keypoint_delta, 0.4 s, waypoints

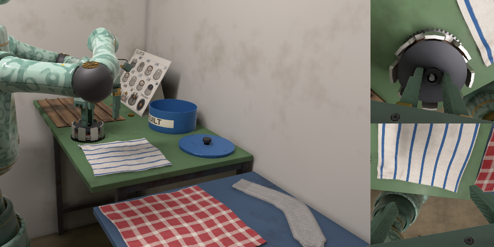R -238 350 1118, 0 100 0, 78 0 -63, 110. L -346 476 1345, 0 100 0, -30 0 -95, 29. Base. Camera 537, 2 32 95, 100 -7 0

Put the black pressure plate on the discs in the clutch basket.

R500500500 L500511501509501526492501472 B500500500
